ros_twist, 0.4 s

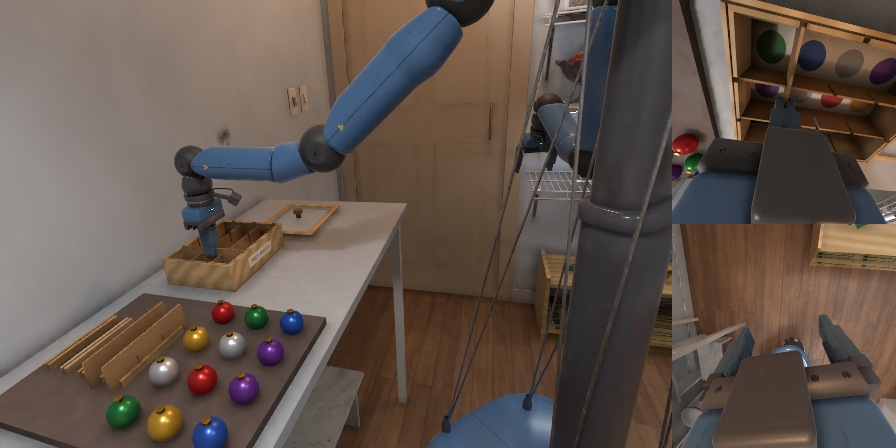R 413 -432 81, 29 -19 -94, -54 -84 0, 94. L 483 638 70, 0 0 -100, 68 -73 0, 2. Base. Camera -489 751 477, 84 -40 -37, -46 -88 -9

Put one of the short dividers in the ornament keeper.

right_twist: {linear: {x: 0.000, y: 0.000, z: 0.000}, angular: {x: 0.00, y: 0.00, z: 0.00}}
right_gripper: {position: 0.094}
left_twist: {linear: {x: 0.001, y: 0.000, z: -0.032}, angular: {x: 0.00, y: 0.00, z: 0.00}}
left_gripper: {position: 0.022}
cmd_vel: {linear: {x: 0.000, y: 0.000}, angular: {z: 0.000}}
